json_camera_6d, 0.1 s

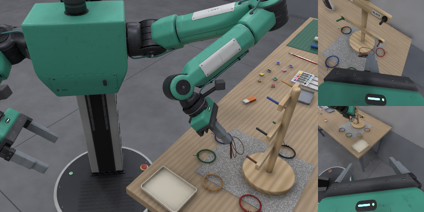R -256 104 683, 79 51 35, 13 43 -90, 110. L 193 94 851, 68 69 24, -27 54 -80, 0. Camera 1611, 0 -79 -61
{"right": {"position": [-0.256, 0.104, 0.683], "rotation": [0.606, -0.748, -0.273, 0.125, 0.428, -0.895], "gripper": 0.110}, "left": {"position": [0.193, 0.094, 0.851], "rotation": [0.680, -0.479, -0.555, -0.271, 0.539, -0.797], "gripper": 0.000}}

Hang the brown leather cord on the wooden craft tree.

{"right": {"position": [-0.256, 0.104, 0.683], "rotation": [0.605, -0.748, -0.272, 0.125, 0.427, -0.896], "gripper": 0.110}, "left": {"position": [0.198, 0.097, 0.847], "rotation": [0.677, -0.467, -0.569, -0.296, 0.535, -0.791], "gripper": 0.000}}
